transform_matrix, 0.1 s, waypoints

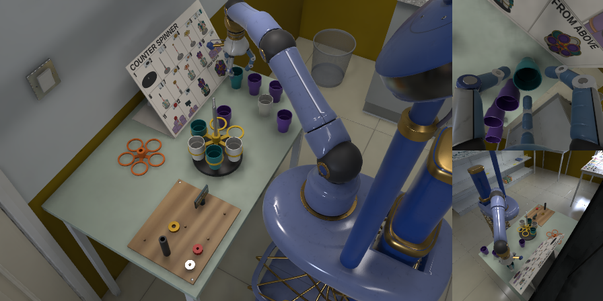R 564 -354 88, 0 0 -100, 12 -99 0, 64, tips 0 -40 146, 35 20 146, -35 20 146. Base. Camera -34 688 1156, 32 -52 -79, -86 -50 -2
matrix: 0.993 0.121 0.002 0.564 0.121 -0.993 0.001 -0.354 0.002 -0.001 -1.000 0.088; gripper: 0.064; thumb: 0.000 -0.040 0.146; index: 0.035 0.020 0.146; middle: -0.035 0.020 0.146
base: 0.000 0.000 0.000

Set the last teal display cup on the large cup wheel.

matrix: 0.991 0.137 0.003 0.564 0.137 -0.991 -0.002 -0.354 0.003 0.003 -1.000 0.074; gripper: 0.055; thumb: 0.000 -0.035 0.146; index: 0.032 0.019 0.146; middle: -0.030 0.017 0.146
